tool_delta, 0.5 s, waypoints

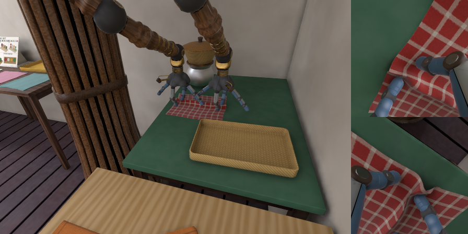R -7 546 1038, 0 100 0, 53 0 85, 41, tips 0 -34 179, 146 0 158, -1 26 180, -146 0 158. L 215 545 956, 0 100 0, -53 0 -85, 37, tips 0 28 179, 145 0 158, 0 -29 179, -146 0 157. Base. Camera 565, -3 54 84, 100 6 0

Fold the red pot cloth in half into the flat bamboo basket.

R500499501500500500490t500500500i501500500m500489499r499500500 L500500500500500500483t500491500i500500500m500509500r500500500 B500500500
